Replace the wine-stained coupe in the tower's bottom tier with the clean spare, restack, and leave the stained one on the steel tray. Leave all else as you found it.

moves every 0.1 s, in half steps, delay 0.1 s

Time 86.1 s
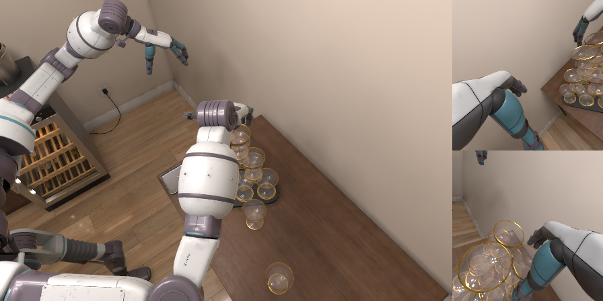C554 R485694407501600500544500590106t522495653i530620655m506622654e452673275 L421676482500600500405500470119t521513652i530370654m506370654e301680501

Rt500510500i500490500m500489500
Rt500510500i500490500m500489500
Rt500511500i500489500m500489500
Rt500511500i500496500m500490500
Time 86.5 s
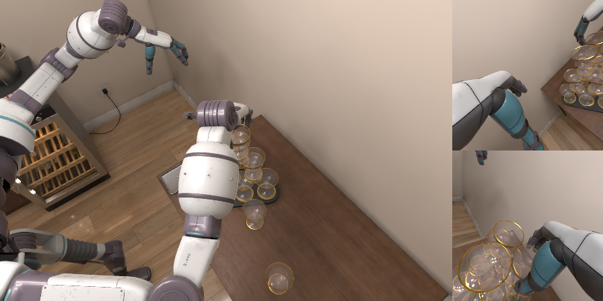C554 R485694407501600500544500590081t522507653i530608655m506608654e452673275 L421676482500600500405500470119t521513652i530370654m506370654e301680501

Rt500503500i500499500m500501500
Rt500507500i500496500m500501499
Rt500511500i500493500m500499499
hold
Rt500512500i500490500m500494500
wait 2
R504486497
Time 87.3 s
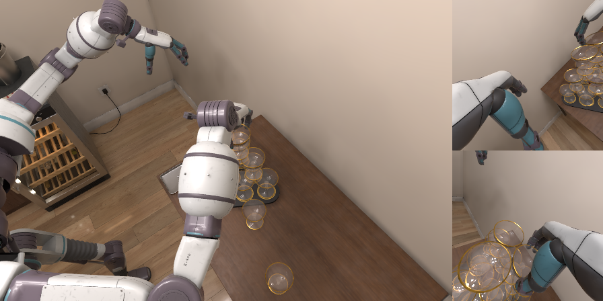C554 R485695407501600500544500590078t522508653i530607655m505607654e452673275 L421676482500600500405500470119t521513652i530370654m506370654e301680501

R509474493500502500500
R533466477500506500500e501486494
R561470458500508500500e500488484
R583480443500512500500
